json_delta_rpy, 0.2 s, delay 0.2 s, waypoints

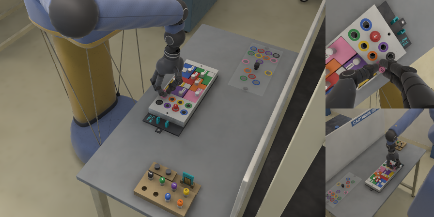R 561 -119 924, -6 -10 -99, -50 -86 11, 4, tips 0 -13 176, 15 8 177, -15 18 178. Base. Camera 1200 -902 1916, -43 52 -74, 76 65 1

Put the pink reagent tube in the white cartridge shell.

{"arm": {"position": {"x": 0.6, "y": -0.2, "z": -11.4}, "rotation": {"roll": 0.6, "pitch": -0.7, "yaw": 0.0}, "grip": 0.00, "thumb": {"thumb_x": 0.0, "thumb_y": 6.3, "thumb_z": -2.3}, "index": {"index_x": 0.0, "index_y": 0.3, "index_z": 0.2}, "middle": {"middle_x": 0.0, "middle_y": -9.1, "middle_z": -3.1}}, "base": {"forward": 0.0, "left": 0.3, "turn_left": 0.0}}
